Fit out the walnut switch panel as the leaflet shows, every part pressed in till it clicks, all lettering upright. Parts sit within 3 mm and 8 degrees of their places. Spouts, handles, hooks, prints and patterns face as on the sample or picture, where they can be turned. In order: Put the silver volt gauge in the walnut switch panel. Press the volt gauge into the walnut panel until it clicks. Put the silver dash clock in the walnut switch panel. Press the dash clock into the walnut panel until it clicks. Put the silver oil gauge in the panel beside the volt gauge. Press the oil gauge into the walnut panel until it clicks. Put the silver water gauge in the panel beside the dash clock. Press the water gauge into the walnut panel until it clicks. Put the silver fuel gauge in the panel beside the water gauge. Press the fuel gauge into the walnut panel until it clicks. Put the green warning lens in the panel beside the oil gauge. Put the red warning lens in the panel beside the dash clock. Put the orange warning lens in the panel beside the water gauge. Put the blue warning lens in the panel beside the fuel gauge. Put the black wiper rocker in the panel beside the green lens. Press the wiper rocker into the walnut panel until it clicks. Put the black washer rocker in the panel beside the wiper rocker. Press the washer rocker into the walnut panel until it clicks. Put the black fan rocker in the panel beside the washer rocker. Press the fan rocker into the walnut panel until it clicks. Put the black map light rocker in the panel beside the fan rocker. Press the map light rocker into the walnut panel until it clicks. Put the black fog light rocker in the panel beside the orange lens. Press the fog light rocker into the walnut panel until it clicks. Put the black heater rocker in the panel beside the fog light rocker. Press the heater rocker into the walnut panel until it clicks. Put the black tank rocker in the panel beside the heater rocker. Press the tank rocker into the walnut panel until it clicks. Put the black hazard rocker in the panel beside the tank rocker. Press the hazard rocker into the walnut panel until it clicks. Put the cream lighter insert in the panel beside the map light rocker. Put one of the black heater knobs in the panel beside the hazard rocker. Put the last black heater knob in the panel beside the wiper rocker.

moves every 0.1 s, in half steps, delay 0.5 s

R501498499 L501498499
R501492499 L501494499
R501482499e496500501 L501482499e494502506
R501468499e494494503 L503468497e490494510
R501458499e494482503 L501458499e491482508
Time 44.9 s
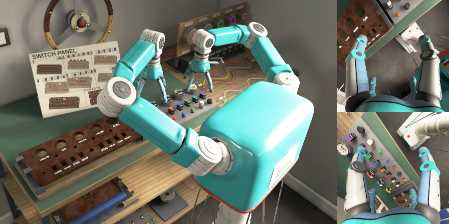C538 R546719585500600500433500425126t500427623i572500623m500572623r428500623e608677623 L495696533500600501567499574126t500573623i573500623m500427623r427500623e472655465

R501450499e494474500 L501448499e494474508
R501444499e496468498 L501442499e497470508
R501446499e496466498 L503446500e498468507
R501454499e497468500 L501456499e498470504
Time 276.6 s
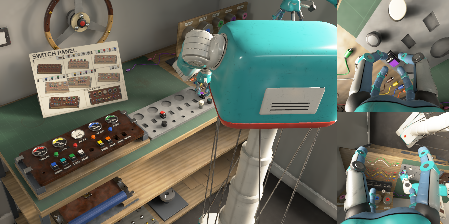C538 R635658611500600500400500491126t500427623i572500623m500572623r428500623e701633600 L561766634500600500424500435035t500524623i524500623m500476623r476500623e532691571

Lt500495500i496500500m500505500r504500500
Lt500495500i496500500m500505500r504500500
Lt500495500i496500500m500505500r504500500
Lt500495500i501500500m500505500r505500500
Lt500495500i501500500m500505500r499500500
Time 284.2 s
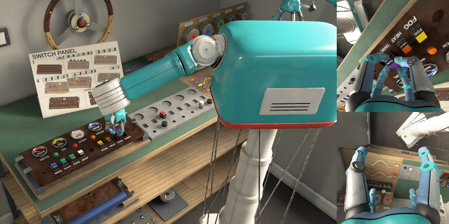C538 R635658610500600500400500491126t500427623i572500623m500572623r428500623e701633600 L460751536501600501425501434013t500513622i519500623m500487622r482500623e466661473

L500518497t500489495i483500492m500517491r518500492
L499520496t500488493i480500490m500519489r519500490
L500522494t500486492i478500489m500520488r521500489
hold
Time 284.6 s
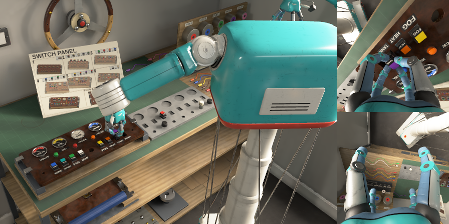C538 R635658610500600500400500491126t500427623i572500623m500572623r428500623e701633600 L459752536499600501424500435013t500513622i519500623m500487622r483500623e466661473

hold
L499510496
L499500496
L500492497
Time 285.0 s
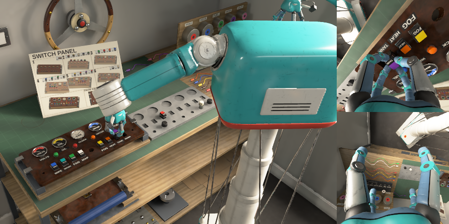C538 R635658610499600500400499491126t500427623i572500623m500572623r428500623e701633600 L459752536499600502424500435013t500513622i520500623m500487622r483500622e467662473

L501488499
L501490499t500491496i485500494m500514493r516500493
L500496497
L499500499t500490495i485500493
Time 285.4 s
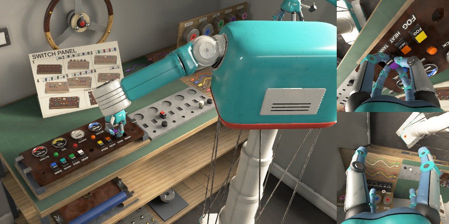C538 R635658610499600500400499491126t500427623i572500623m500572623r428500623e701633600 L459752536499600501424500435013t500513622i519500623m500487622r482500622e467662473

hold
hold
hold
L501500499499498499500
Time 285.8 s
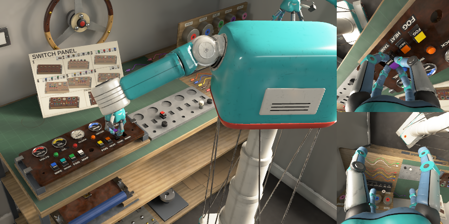C538 R635658610500600500400500491126t500427623i572500623m500572623r428500623e701633600 L460751535499600501424500435013t500513623i519500623m500487622r483500623e466660473

L500502500
L499504499
L500508497
L501512499501500499500
L501516499t500489494i483500492m500516491r518500491
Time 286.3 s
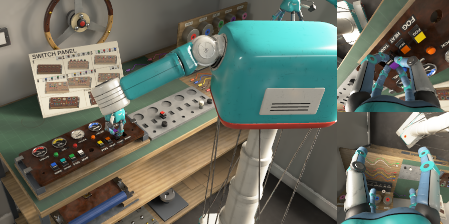C538 R635658610500600500400500491126t500427623i572500623m500572623r428500623e701633600 L459751535500600501424500435013t500513623i519500623m500487623r483500623e466660473

L500520497499500499500t500488493i480500490m500518489r520500490
L499522496t500486492i478500489m500520488r521500489
hold
L502522496
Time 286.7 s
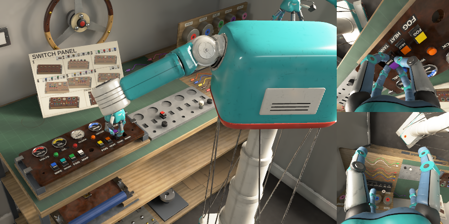C538 R635658610499600500400499491126t500427623i572500623m500572623r428500623e701633600 L459752536500600501425500434013t500513623i520500623m500487623r483500623e466661473

hold
hold
L500510494
L502500496e503504497
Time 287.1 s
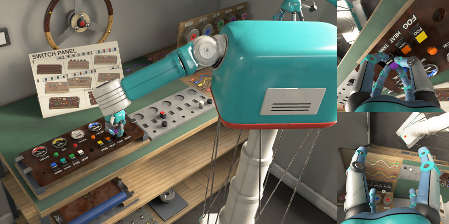C538 R635658610499600500400499491126t500427623i572500623m500572623r428500623e701633600 L459752536500600501424501435013t500513623i520500623m500487622r483500622e466662473

L499492499e502500496
L500480500t500491495i485500493m500514493r516500493
L501486499t500490495i484500493m500515492r517500492
L500498500i485500493m500514492r516500492
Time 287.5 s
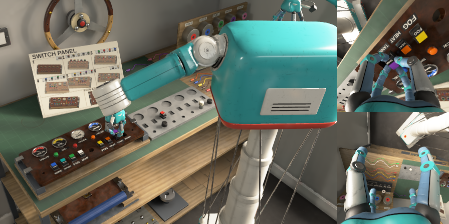C538 R635658610499600500400499491126t500427623i572500623m500572623r428500623e701633600 L460752536500600501424501435013t500513623i520500623m500487622r483500622e466662473

hold
Lt500490495
hold
hold
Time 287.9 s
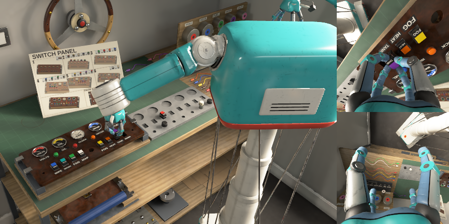C538 R635658610500600500400500491126t500427623i572500623m500572623r428500623e701633600 L460750535501600500425501434013t500513623i520500623m500487623r483500623e467661473

L500500497
L499502496
L499504496
L500506497
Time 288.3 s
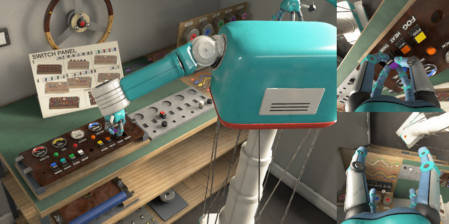C538 R634658611500600500400500491126t500427623i572500623m500572623r428500623e701633600 L459751536501600500425501434013t500513623i520500623m500487623r483500623e466661473

L501510499
L501514499
L500512500
L499506499
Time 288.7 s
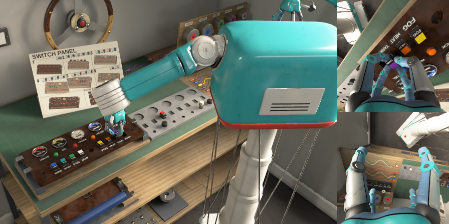C538 R635658610500600500400500491126t500427623i572500623m500572623r428500623e701633600 L459751535501600500425501434013t500513623i520500623m500487622r483500623e467661473

hold
hold
hold
hold
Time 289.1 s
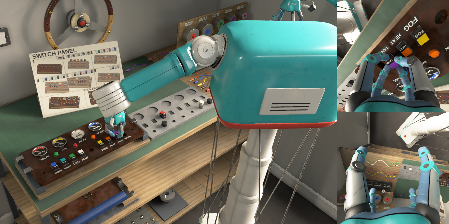C538 R635658611500600500400500491126t500427623i572500623m500572623r428500623e701633600 L460754535501600500425501434013t500513623i520500623m500487622r483500623e467663473

hold
Lt500495497i492500497m500507496r509500496
L499496499t500499500i499500500m500501500r501500500
Lt500502500i502500500m500499500r498500500
Lt500503500i503500500m500498500r497500500
Lt500504500i504500500m500497500r496500500
L500496500t500509500i507500500m500491500r492500500
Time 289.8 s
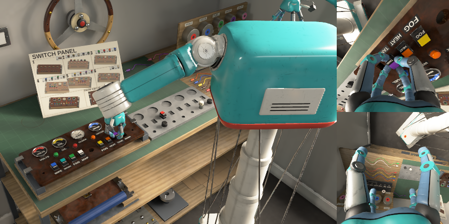C538 R635658611500600500400500491126t500427623i572500623m500572623r428500623e701633600 L459755535501600500425501434013t500513623i520500623m500487622r483500623e467664473

L501488501t500515500i512500500m500484500r487500500
L503480503501500499500i508500500r491500500
L507480507506500494500i504500500m500491500r494500500
L515484513507500490500
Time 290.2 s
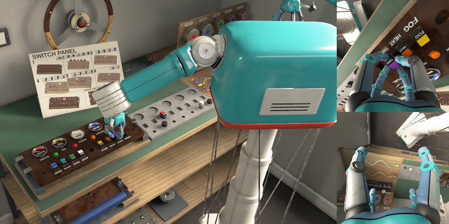C538 R635658610500600500400500491126t500427623i572500623m500572623r428500623e701633600 L459754535501600500425501434018t500516623i522500623m500485623r481500623e467663473

L524492519510500488500
L526500522513500485500
L517508515510500490500
L508514506506500494500
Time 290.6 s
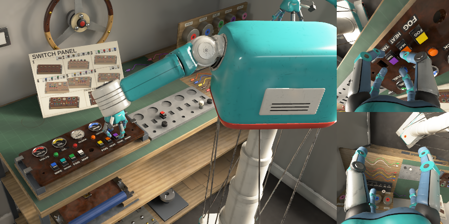C538 R635658610500600500400500491126t500427623i572500623m500572623r428500623e701633600 L460752536502600501425502434046t500530623i532500623m500471623r470500623e467662473

L504518502
L503518500
L503524500
L503528500t500502502
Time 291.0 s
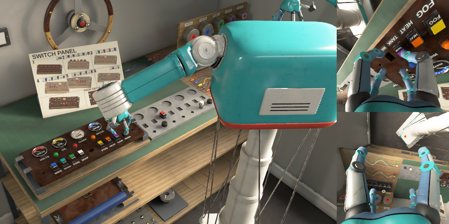C538 R635658610500600500400500491126t500427623i572500623m500572623r428500623e701633600 L464751540511599509425514435050t500532623i532500623m500469623r468500623e468663472

L504526502
Lt500504504
Lt500505504
Lt500506505
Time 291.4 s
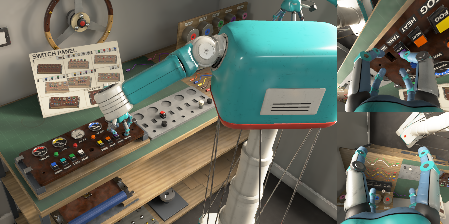C538 R635658610499600500400499491126t500427623i572500623m500572623r428500623e701633600 L465753540511599510425515435048t500530621i532500623m500468623r468500623e468665472

L506522503t500507505
L506514503
L506510503t500508505
L504520502
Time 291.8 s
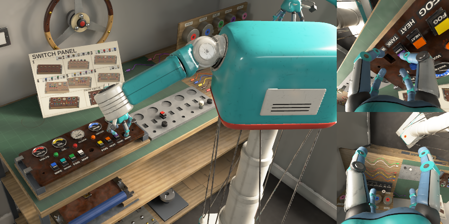C538 R635658610499600500400499491126t500427623i572500623m500572623r428500623e701633600 L464754540509599509425513435047t500528620i532500623m500468623r468500623e468665473

L503534500t500507503
L503536500
L494502503500500500500t500507503i499500500m500501500r501500500
hold
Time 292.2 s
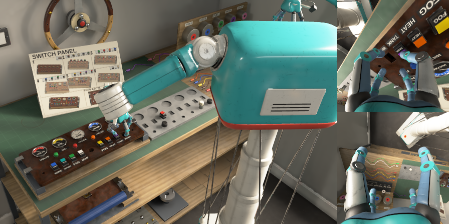C538 R635658610499600500400499491126t500427623i572500623m500572623r428500623e701633600 L465753540510599509425513435049t500530623i532500623m500468623r468500623e468665473

Lt500506502
Lt500504501
hold
L500506497502500496500t500496500i498500500m500501500r502500500
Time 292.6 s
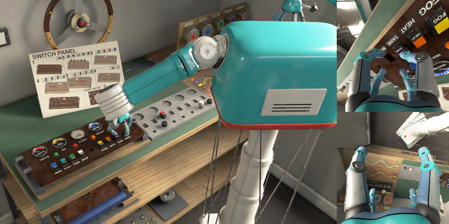C538 R636658610499600500400499491126t500427623i572500623m500572623r428500623e701633600 L465753540508599509425512435048t500530623i532500623m500468623r468500623e468665473

L503504497503500494500t500492499i495500500m500505500r505500500
L509500497506500492500t500491498i495500500
L520492509i495500500m500505500r505500500
L528480523t500494498i494500499m500505499r505500499
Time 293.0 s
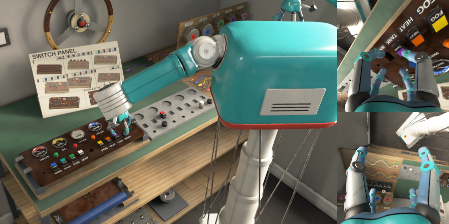C538 R635658610499600500400499491126t500427623i572500623m500572623r428500623e701633600 L464752541508599508425512435051t500534625i531500623m500469623r469500623e467664473

L543480545497500500500t500488495i484500493m500515494r516500494
L559490562496500501500t500500501i499500500m500501500r501500500
L566498573496500504500t500504502
L569502573496500507500
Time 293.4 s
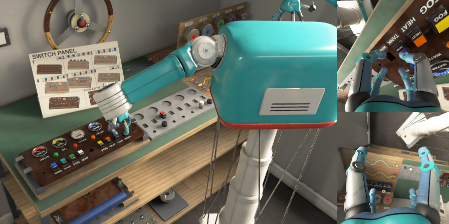C538 R635658610500600500400500491126t500427623i572500623m500572623r428500623e701633600 L465752541512599510426516435040t500526624i527500623m500473623r473500623e468664472

L569504573497500506500
L569504573497500506500e518566577
L569508573496500504500e526566583
L569514573496500504500e532560586
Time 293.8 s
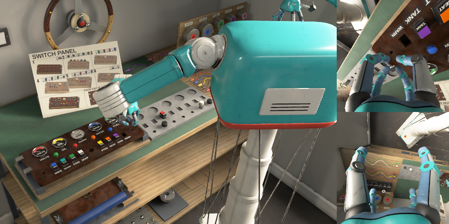C538 R635658610500600500400500491126t500427623i572500623m500572623r428500623e701633600 L476750552511599509425514435026t500520622i519500621m500481621r481500621e466668479

L567518574496502504500e537554589
L567520571497502506500
L558524561497500506500
L544528546
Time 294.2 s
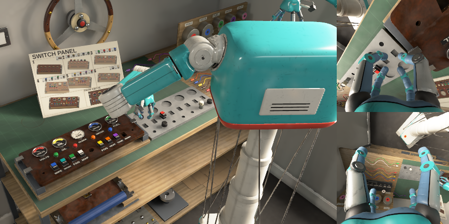C538 R635658610500600500400500491126t500427623i572500623m500572623r428500623e701633600 L491751569507600505425509434035t500524623i524500623m500477623r477500623e468681495

L525520526499500501500
L511510509
hold
hold
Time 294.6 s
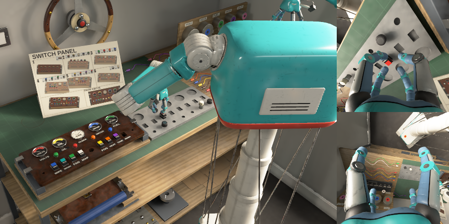C538 R635658611500600500400500491126t500427623i572500623m500572623r428500623e701633600 L506756585503600502424504435035t500524623i524500623m500476623r476500623e476693514

hold
hold
L499498499
L497498497
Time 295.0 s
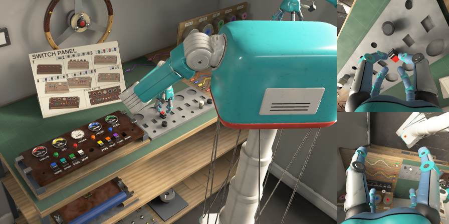C538 R635658611500600500400500491126t500427623i572500623m500572623r428500623e701633600 L511760590502600500424502435035t500524623i524500623m500476623r476500623e482697523

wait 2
L499512501500500503500
L496526504498498504500
L496530504
L499526501
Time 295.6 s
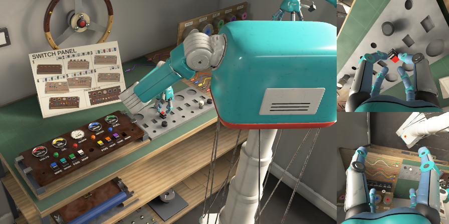C538 R635658611500600500400500491126t500427623i572500623m500572623r428500623e701633600 L510760590502600501424502435035t500524623i524500623m500476623r476500623e481697523

L501514499
hold
hold
L499498499t500495499i496500500m500503500r503500500
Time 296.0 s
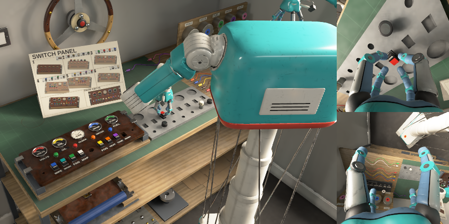C538 R635658611500600500400500491126t500427623i572500623m500572623r428500623e701633600 L510764590500600500425500434035t500524623i524500623m500476623r476500623e483698523

L497500500t500494499i495500500m500504500r504500500
Lt500495500i495500500r504500500
Lt500496500i499500500m500504500r504500500
Lt500496500i500500499m500504500r505500500
Lt500495500m500504500r505500500
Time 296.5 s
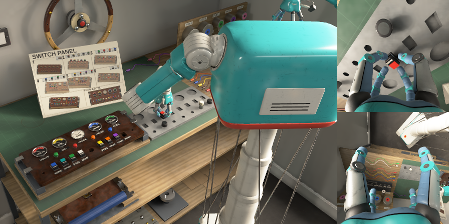C538 R635658611500600500400500491126t500427623i572500623m500572623r428500623e701633600 L510767590500600500425500434035t500524623i524500623m500476623r476500623e484699524

Lt500496500m500504500r499500500
Lt500496500i499500500m500504500
Lt500501500i500500501m500504500
Lt500499499i499500499m500501499r502500499
